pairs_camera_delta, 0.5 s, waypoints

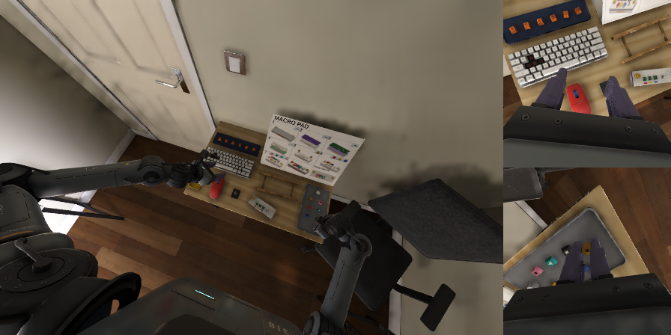R 318 286 806, 0 36 93, -71 66 -25, 15. L -152 14 748, 45 -6 89, 65 71 -28, 60. Base. Camera 902, 0 -36 -93

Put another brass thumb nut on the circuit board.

R: position x=-77 y=-40 z=-26 rotation rx=-0.3 ry=-20.5 rz=-52.2 grip=-15 | L: position x=+0 y=-1 z=+0 rotation rx=+0.1 ry=-0.1 rz=+0.1 | base forward=+0 left=+0 turn_left=+0.0
